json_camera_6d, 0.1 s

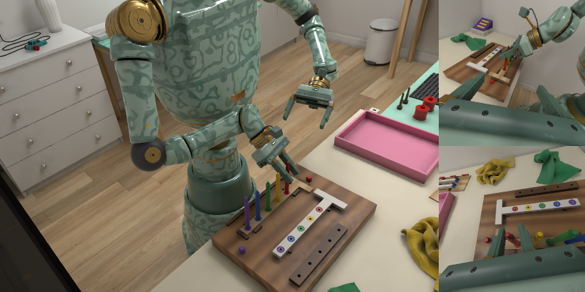R 207 82 988, 63 77 6, -61 54 -58, 27. L 268 -83 1098, -44 83 -34, -85 -26 46, 110. Base. Camera 1588, -9 -78 -62
{"right": {"position": [0.207, 0.082, 0.988], "rotation": [0.475, -0.332, -0.815, -0.610, 0.544, -0.577], "gripper": 0.027}, "left": {"position": [0.268, -0.083, 1.098], "rotation": [-0.292, -0.494, -0.819, -0.849, -0.261, 0.459], "gripper": 0.110}, "base": [0.000, 0.000, 0.000]}

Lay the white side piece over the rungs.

{"right": {"position": [0.204, 0.056, 0.965], "rotation": [0.476, -0.334, -0.813, -0.606, 0.546, -0.579], "gripper": 0.027}, "left": {"position": [0.268, -0.083, 1.098], "rotation": [-0.292, -0.494, -0.819, -0.849, -0.261, 0.459], "gripper": 0.110}, "base": [0.000, 0.000, 0.000]}
